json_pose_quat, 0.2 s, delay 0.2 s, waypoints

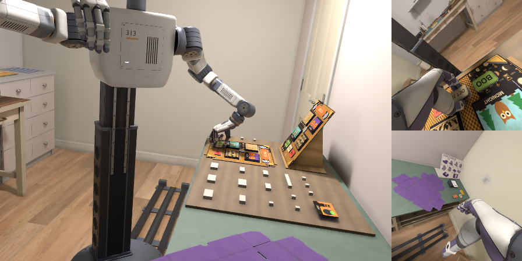R 478 -261 478, 0 0 -100, 100 0 0, 96, tips 15 -12 123, 21 106 124, 4 106 125, -13 107 122, -28 104 102. L 34 469 30, 0 0 -100, 62 78 0, 29, tips 16 -25 124, 24 -69 126, 6 -69 126, -10 -40 64, -22 -39 58. Base. Camera 1285 -484 517, -81 52 -26, 52 85 10
{"right": {"position": [0.478, -0.261, 0.478], "rotation": [0.000, -0.708, -0.707, 0.000], "gripper": 0.096, "thumb": [0.015, -0.012, 0.123], "index": [0.021, 0.106, 0.124], "middle": [0.004, 0.106, 0.125], "ring": [-0.013, 0.107, 0.122], "little": [-0.028, 0.104, 0.102]}, "left": {"position": [0.034, 0.469, 0.030], "rotation": [0.000, -0.330, -0.944, 0.001], "gripper": 0.029, "thumb": [0.016, -0.025, 0.124], "index": [0.024, -0.069, 0.126], "middle": [0.006, -0.069, 0.126], "ring": [-0.010, -0.040, 0.064], "little": [-0.022, -0.039, 0.058]}, "base": [0.000, 0.000, 0.000]}

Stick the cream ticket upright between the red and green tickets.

{"right": {"position": [0.477, -0.261, 0.479]}, "left": {"position": [0.034, 0.469, 0.029], "gripper": 0.036, "thumb": [0.015, -0.022, 0.124], "index": [0.024, -0.073, 0.126], "middle": [0.006, -0.073, 0.126], "little": [-0.021, -0.039, 0.058]}}
